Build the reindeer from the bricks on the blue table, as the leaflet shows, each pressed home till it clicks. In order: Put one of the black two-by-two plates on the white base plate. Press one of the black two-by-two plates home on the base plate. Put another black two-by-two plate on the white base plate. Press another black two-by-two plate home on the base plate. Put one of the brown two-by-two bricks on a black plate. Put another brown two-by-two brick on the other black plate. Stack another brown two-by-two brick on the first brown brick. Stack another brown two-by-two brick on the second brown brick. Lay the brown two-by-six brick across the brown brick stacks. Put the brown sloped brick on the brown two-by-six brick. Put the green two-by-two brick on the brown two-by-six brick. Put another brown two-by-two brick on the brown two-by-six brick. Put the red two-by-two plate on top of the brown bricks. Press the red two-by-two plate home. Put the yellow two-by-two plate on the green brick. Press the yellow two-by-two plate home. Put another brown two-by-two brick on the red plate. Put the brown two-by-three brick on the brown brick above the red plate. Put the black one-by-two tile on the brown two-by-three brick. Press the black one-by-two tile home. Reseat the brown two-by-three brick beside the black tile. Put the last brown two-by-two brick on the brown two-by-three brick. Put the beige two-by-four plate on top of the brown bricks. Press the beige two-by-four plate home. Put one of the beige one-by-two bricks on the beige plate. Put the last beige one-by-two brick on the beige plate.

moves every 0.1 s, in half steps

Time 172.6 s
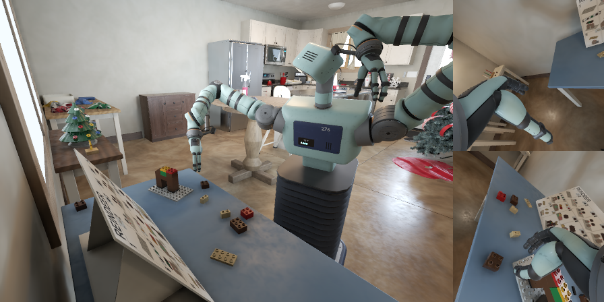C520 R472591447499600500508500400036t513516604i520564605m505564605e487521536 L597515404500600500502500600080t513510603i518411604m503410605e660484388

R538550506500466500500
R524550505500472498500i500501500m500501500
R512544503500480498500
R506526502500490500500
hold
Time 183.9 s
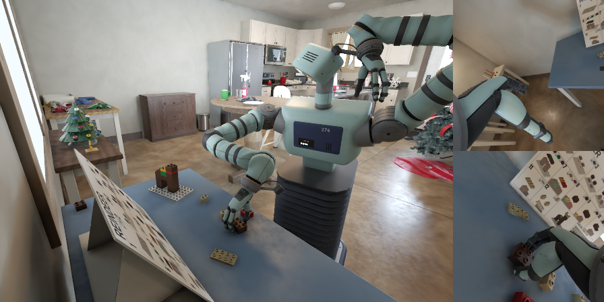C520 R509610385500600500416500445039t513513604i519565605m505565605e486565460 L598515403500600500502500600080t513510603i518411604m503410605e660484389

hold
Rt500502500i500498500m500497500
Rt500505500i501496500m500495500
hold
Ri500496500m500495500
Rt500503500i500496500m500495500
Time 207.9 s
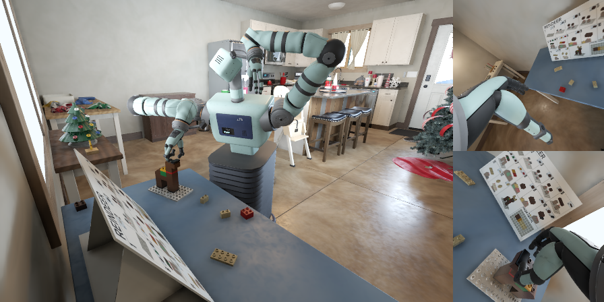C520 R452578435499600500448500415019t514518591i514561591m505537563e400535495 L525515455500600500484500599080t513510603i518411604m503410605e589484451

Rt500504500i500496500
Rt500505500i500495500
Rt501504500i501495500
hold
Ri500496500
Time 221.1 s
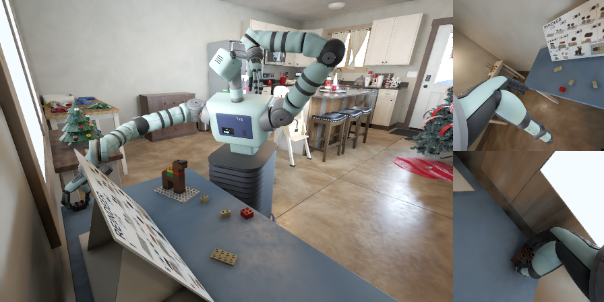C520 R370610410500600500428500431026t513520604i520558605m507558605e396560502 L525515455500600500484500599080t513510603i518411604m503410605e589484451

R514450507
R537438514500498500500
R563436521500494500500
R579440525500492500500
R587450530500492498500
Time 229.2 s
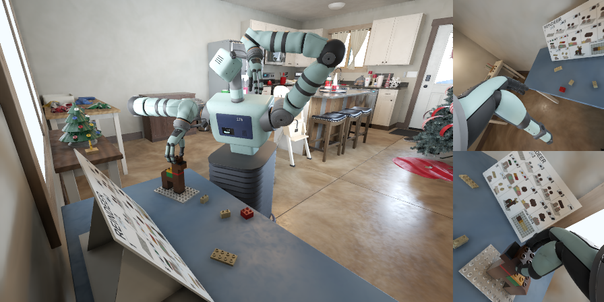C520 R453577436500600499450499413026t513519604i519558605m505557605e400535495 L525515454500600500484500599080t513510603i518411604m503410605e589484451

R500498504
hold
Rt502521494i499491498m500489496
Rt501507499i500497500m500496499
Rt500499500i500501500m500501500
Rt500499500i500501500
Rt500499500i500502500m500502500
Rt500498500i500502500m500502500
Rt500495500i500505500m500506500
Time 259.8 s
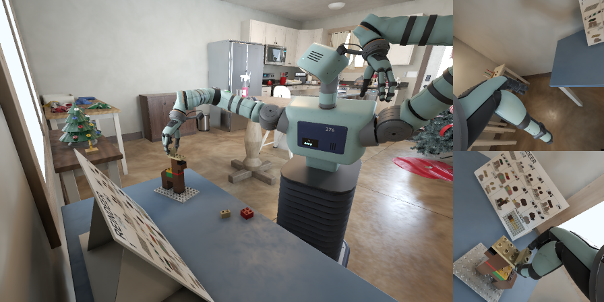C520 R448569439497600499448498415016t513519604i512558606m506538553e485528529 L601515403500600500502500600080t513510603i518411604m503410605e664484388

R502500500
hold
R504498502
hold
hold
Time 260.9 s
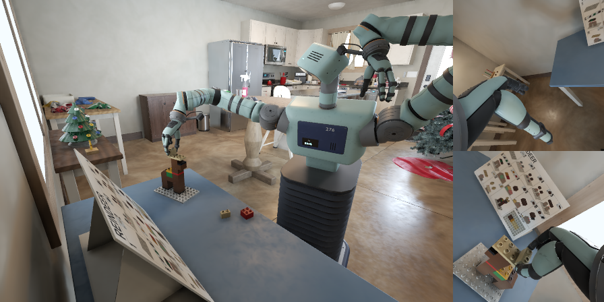C520 R448570439498600498447497415016t512519604i512558606m506538553e485528529 L602515403500600500502500600080t513510603i518411604m503410605e664484388

R502506502496500496500t501515497i503484495
R502506502
R502504500
R502504500
R504506500
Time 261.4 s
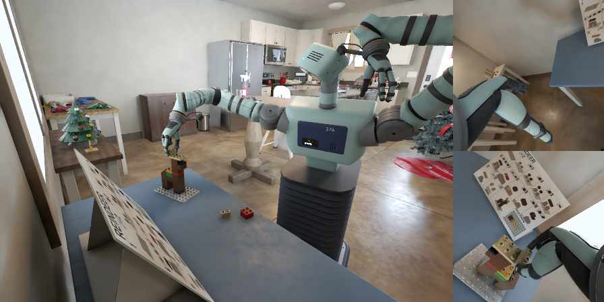C520 R448571439499600497447497415016t512519604i513558605m506538553e485528530 L602515403500600500502500600080t513510603i518411604m503410605e664484388

hold
hold
R502500500
R502496500
hold
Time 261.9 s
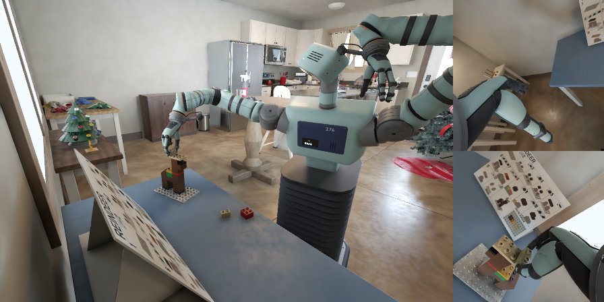C520 R448571439499600497447497415016t512519604i513558605m506538553e485528530 L601515403500600500502500600080t513510603i518411604m503410605e664484388

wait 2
Rt501508498i501492498
Rt500499500i500499500
Ri500501500
Rt500499500i500501500
R504496502t500498500i500502500
Rt500497500i500503500
Rt500497500i500503500
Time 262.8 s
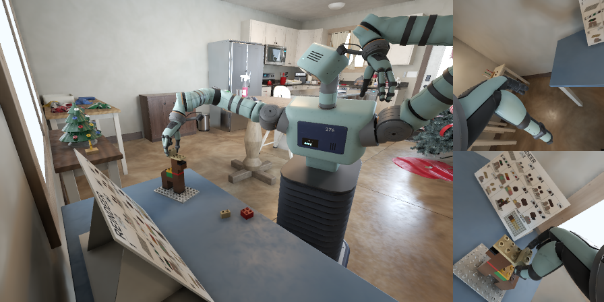C520 R448571439499600497447497415022t512515604i513562605m506538553e486528530 L601515403500600500502500600080t513510603i518411604m503410605e664484388

Rm500500501
Ri500502500m500499505
Rm500500505
R502484500t501498500i500503500m500500505
R504464500500502500500m500500505
R518456489500506500500
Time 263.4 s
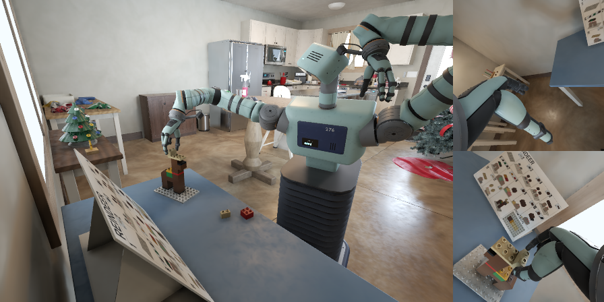C520 R448567439499600497447497415026t513513604i513565605m506537560e486527530 L601515403500600500502500600080t513510603i518411604m503410605e664484388

R541462470500514500500t500499500
R560484455502520500500
R566516449502524500500
R568542449500524500500m500500501e476532445
R566550449500522498500
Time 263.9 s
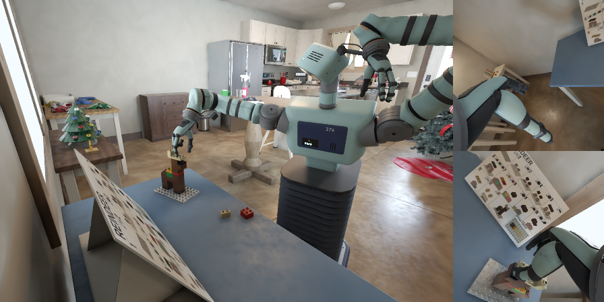C520 R463568427499600498432498426027t513512604i513566605m506537562e480533520 L601515403500600500502500600080t513510603i518411604m503410605e664484388

R566552451500522498500
R566554451500524500500
R566554451500524500500
R566554451500522498500
R566554451500522498500
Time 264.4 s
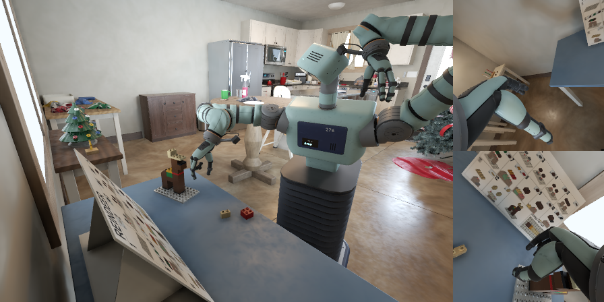C520 R480584413500600499418499442027t513512604i513566605m506537563e476544499 L601515403500600500502500600080t513510603i518411604m503410605e664484388

R566554451500524500500
R564554451500524500500
R562554453500522500500
R554550462500518500500
R539540474500514498500
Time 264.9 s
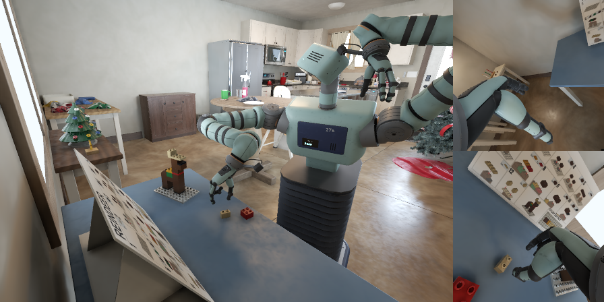C520 R495598401499600500409500459027t513512604i513566605m506537563e480553475 L602515403500600500502500600080t513510603i518411604m503410605e664484388

R525526485500508498500
R510510494
hold
hold
hold
hold
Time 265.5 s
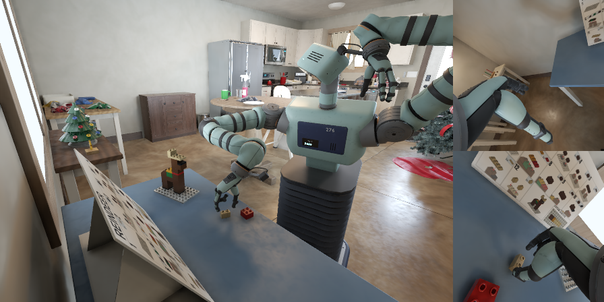C520 R499603398500600500407500464027t513512604i513566605m506537563e482555470 L602515403500600500502500600080t513510603i518411604m503410605e664484388

R500496504
hold
hold
hold
R498502506
R496508510
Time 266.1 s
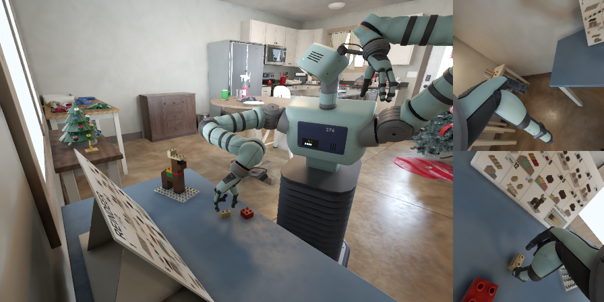C520 R499604399500600500407500464027t513512604i513566605m506537563e482555471 L602515403500600500502500600080t513510603i518411604m503410605e664484388

R498516508
R500524504t500501500i500499500
R500526502t500505500i500495500m500500499
R500520502t500501500i500499500m499500500
R502508502
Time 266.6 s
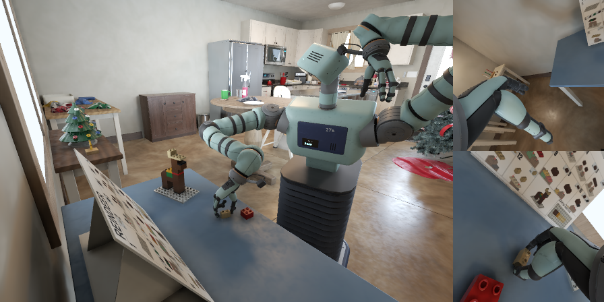C520 R498610399500600500407500464023t513514604i513564605m505537562e482559472 L602515403500600500502500600080t513510603i518411604m503410605e664484388

hold
hold
Rt500502500i500497500
Rt500505500i500495500
hold
Rt500504500i500495500
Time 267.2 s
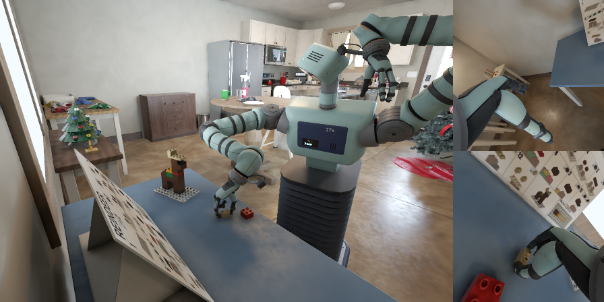C520 R498610399500600500407500464019t513517604i513561605m505537562e482559472 L602515403500600500502500600080t513510603i518411604m503410605e664484388

Rt500504500i499495500
Rt500499500i499500500
Rt500503499i500496499m501500499
Rt500508498i501492498m501500497
Rt501511498i502490498
Ri501490498m500500497
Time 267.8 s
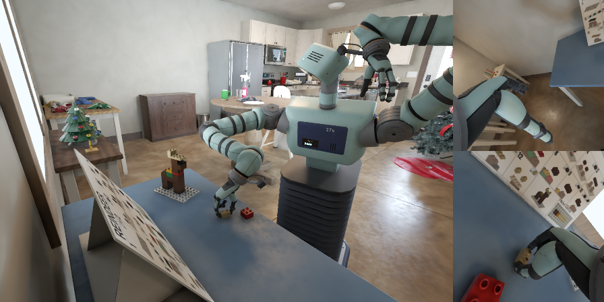C520 R498610399500600500407500464016t513519604i513559605m506537560e482559472 L602515403500600500502500600080t513510603i518411604m503410605e664484388

Rt501511498m500500497
Ri501489497
Rm500500497
R500494502
R498476504500498500500
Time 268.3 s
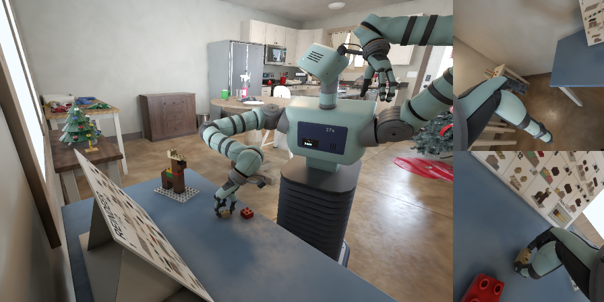C520 R498610400500600500407500464016t513519604i513558605m506537556e482559473 L602515403500600500502500600080t513510603i518411604m503410605e664484388

R492458510500496500500i501490498m500500498
R473444523498488500500
R456434536498480500500
R448432546500476502500t500510498m500501498
R446434548500474500500
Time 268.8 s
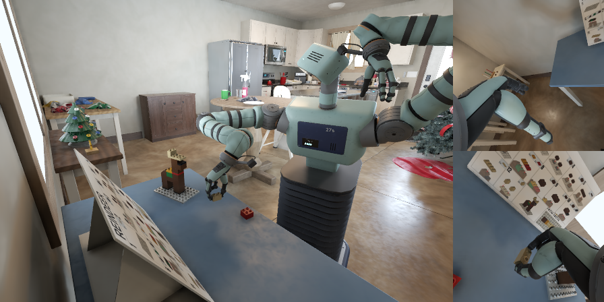C520 R490596407500600499413500451016t513519604i513559605m506537554e477551486 L602515403500600500502500600080t513510603i518411604m503410605e664484388

R444434550500474500500
R444434548500474500500
R444434548500474500500
R444434548500474500500
R446434548500474502500
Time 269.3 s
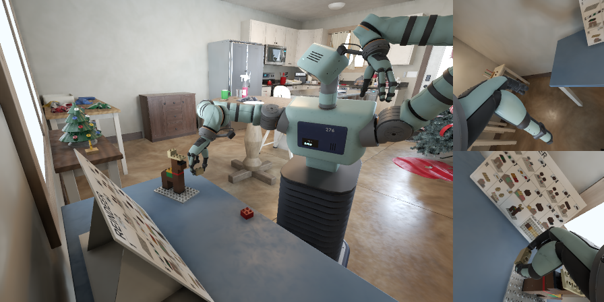C520 R475580418501600499426500433017t512519604i513559605m506538552e477539510 L602515403500600500502500600080t513510603i518411604m503410605e664484388

R444436550500474502500
R442440550500474500500
R446450548500476500500
R460478536500482500500
R475504523500488502500
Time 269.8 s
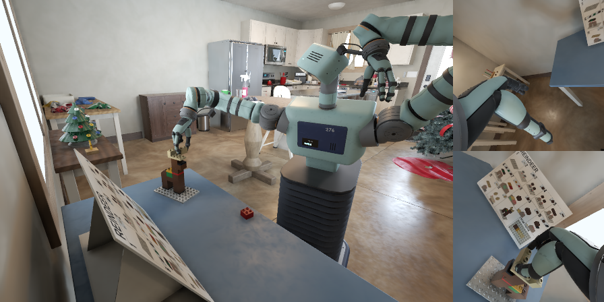C520 R459566432501600498444499417017t512519604i513559605m506538552e483530525 L602515403500600500502500600080t513510603i518411604m503410605e664484388

R488510509500494502500
R498502504
hold
hold
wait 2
R504498500
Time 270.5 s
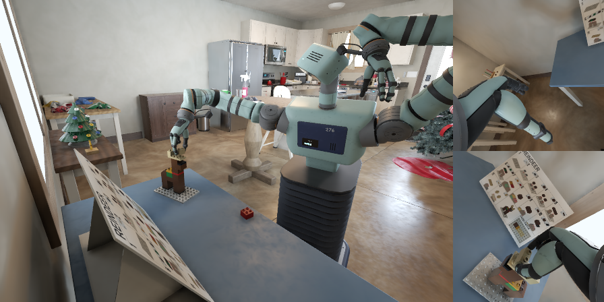C520 R457567433500600498447499415017t512519604i513559605m506538552e484529527 L601515403500600500502500600080t513510603i518411604m503410605e664484388

R504498500500498500500
hold
R504496500
hold
hold
R504500500502502500500
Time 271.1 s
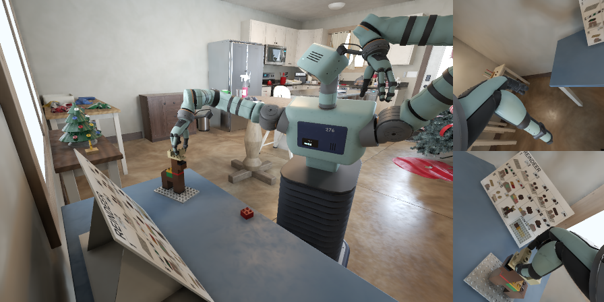C520 R458567433500600498447499415017t512519604i513559605m506538552e484529527 L601515403500600500502500600080t513510603i518411604m503410605e664484388

R506504498
R506502498
R504500500500500502500
R504502500
R502502500
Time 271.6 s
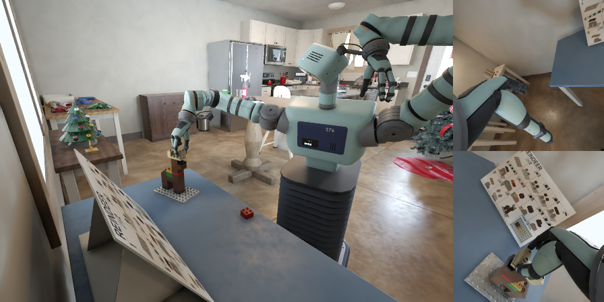C520 R458569433499600499447499415017t512519604i513559605m506538552e483530526 L601515403500600500502500600080t513510603i518411604m503410605e664484388

hold
hold
R504498500
R504498502
R504498502
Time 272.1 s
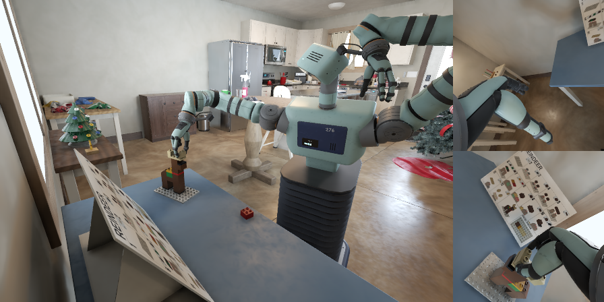C520 R458570432500600499447499415017t512519604i513559605m506538552e483530526 L601515403500600500502500600080t513510603i518411604m503410605e664484388

hold
R502500500
hold
hold
hold
R502502500t501514497i502485496
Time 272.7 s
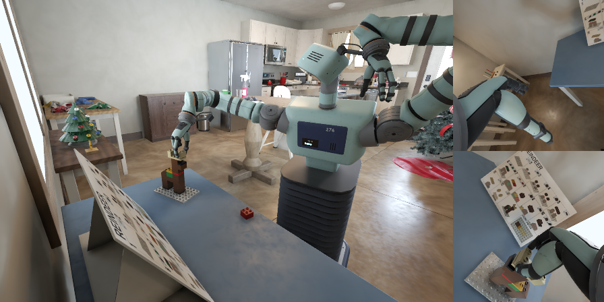C520 R458570433499600499447499415017t512519604i513559605m506538552e483530526 L602515403500600500502500600080t513510603i518411604m503410605e664484388

R504504500t502515497
R504506500t502515496
hold
R502504500
hold
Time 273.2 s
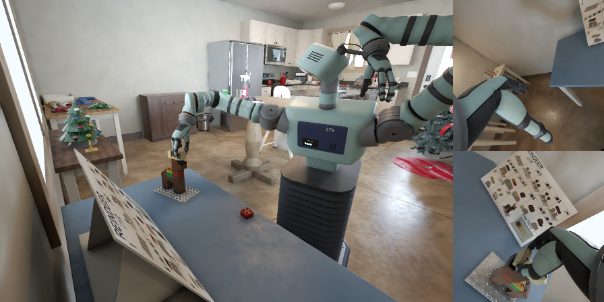C520 R458571433499600499447499415016t512520604i513558605m506538552e483530526 L602515403500600500502500600080t513510603i518411604m503410605e664484388

R502504500
hold
R502500500
R502496500
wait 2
R504496502
hold
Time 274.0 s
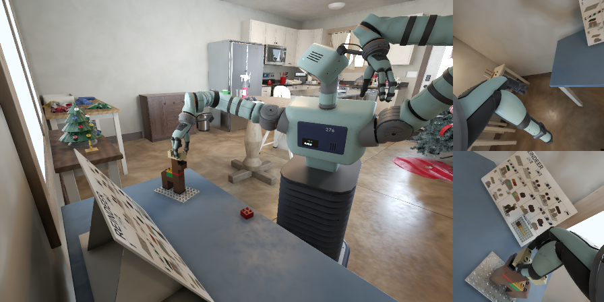C520 R458571433500600499447499415016t512520604i513558605m506538552e483530526 L601515403500600500502500600080t513510603i518411604m503410605e664484388

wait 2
Rt501508498i501492498
Rt500499500i500499500
Ri500501500
Rt500499500i500501500
Rt500498500i500502500
Rt500497500i500503500
Rt500497500i500503500
Rm500499503
R502496500m500499506
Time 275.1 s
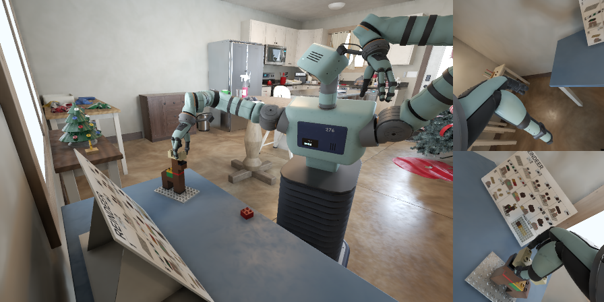C520 R458571433500600499447499415023t512515604i512563605m506538553e483530526 L601515403500600500502500600080t513510603i518411604m503410605e664484388

Rt501499500i500501500m500498506
R502484502t501495501i500505500m500500506
R504462508t500489501i500511500m500500504
R503442526t500485500i500515500
R502428552t500488500i500512500m500500502
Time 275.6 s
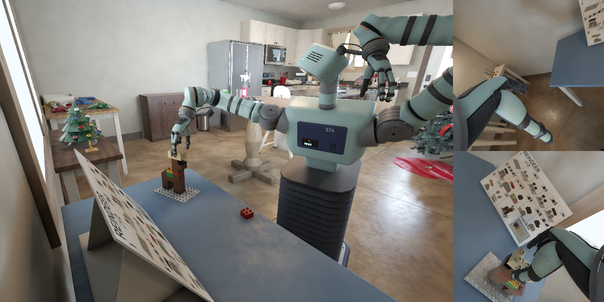C520 R458564435499600499447499415038t512505605i512574606m506536561e485527528 L601515403500600500502500600080t513510603i518411604m503410605e664484388

R503426572
R504430582
R505440576500500498500
R503452560
R500470538
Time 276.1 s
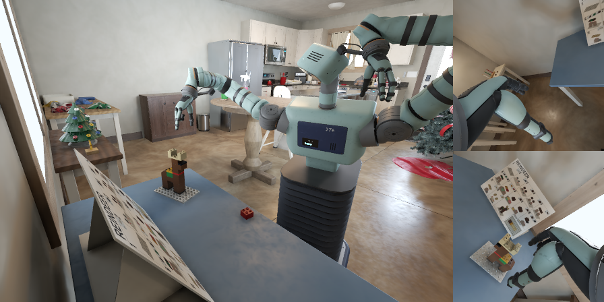C520 R459548453500600499447499415048t512498605i512581605m506536562e499514542 L602515403500600500502500600080t513510603i518411604m503410605e664484388

R501486516
hold
hold
hold
hold
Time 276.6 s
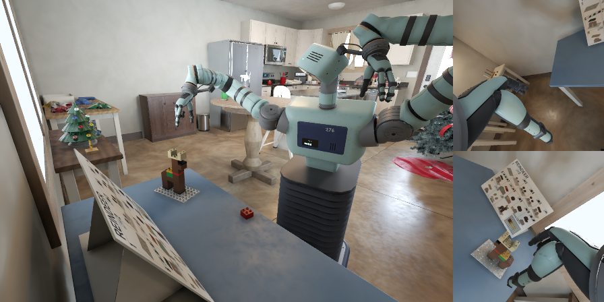C520 R459546456500600499447499415048t513498605i512581605m506536562e501513543 L601515403500600500502500600080t513510603i518411604m503410605e664484388

hold
hold
hold
hold
hold
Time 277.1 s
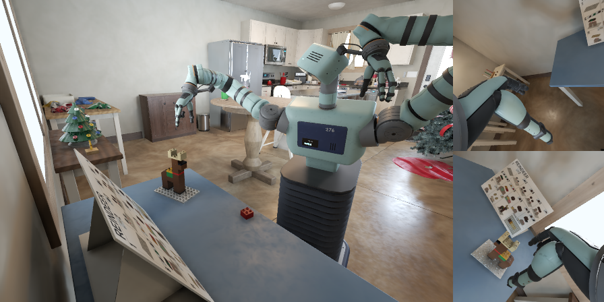C520 R459546456500600499447499415048t513498605i512581605m506536562e501513543 L601515403500600500502500600080t513510603i518411604m503410605e664484388

done
